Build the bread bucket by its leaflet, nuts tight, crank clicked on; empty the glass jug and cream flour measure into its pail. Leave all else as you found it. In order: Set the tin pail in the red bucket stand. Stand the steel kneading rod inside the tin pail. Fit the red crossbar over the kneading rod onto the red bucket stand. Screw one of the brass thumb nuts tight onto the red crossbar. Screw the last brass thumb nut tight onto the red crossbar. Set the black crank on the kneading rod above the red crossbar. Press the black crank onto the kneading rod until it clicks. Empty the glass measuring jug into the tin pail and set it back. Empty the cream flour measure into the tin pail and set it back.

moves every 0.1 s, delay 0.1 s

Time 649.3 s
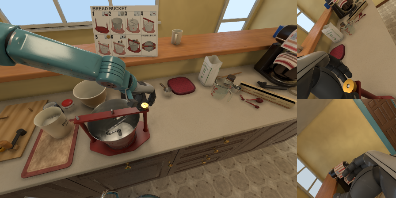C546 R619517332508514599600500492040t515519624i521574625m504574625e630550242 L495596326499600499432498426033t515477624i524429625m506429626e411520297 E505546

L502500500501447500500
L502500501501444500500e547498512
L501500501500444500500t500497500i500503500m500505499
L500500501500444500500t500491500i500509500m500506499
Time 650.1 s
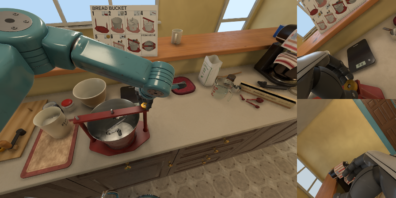C546 R619517332508514599600500491040t515519624i521574625m504574625e630550242 L495595327501600500551499414023t514473625i524436626m506433625e437525304 E505546

L499501499499547500500t502483494i498508497m500509496
L499501499500555500500t501482494i499509497m500509496e452495492
L499501499500556500500t501481493i499510497m500510496
L499500499500556500500t501478493i499510497
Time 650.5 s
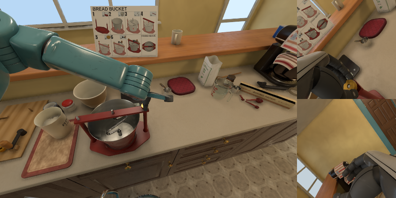C546 R619517332508514599600500492040t515519624i521574625m504574625e630550242 L495596327500600499489499401021t516471624i524436625m506434624e425524303 E505546

L499500499500553500500t501477492i498511497m500511496e462502488
L499501499499547500500e475492489
L499501500499541500500t500478492
L499500500499537499500
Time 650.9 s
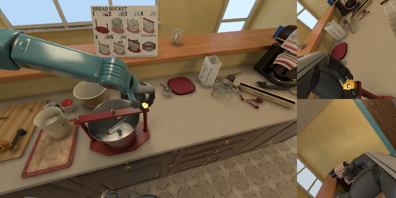C546 R619517332508514599600500492040t515519624i521574625m504574625e630550242 L495596326498600499422498437020t516471624i523437625m507434625e409522298 E505546

L499500501500535499500
L500500501500533499500e494524503
Re500502501 L500500502500533500500e494540505
L500500502500538500500e500550507
